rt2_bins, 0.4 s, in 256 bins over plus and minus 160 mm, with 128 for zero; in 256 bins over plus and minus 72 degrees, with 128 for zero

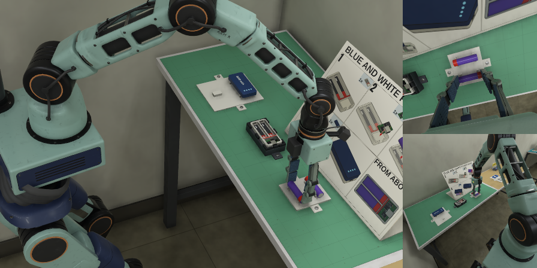R 517 -323 37, 0 0 -100, -9 -100 0, 63. Base. Camera -287 -1130 1204, 39 62 -68, 87 -49 5

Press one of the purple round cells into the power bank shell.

0 131 139 152 128 128 128 164 128 128 128
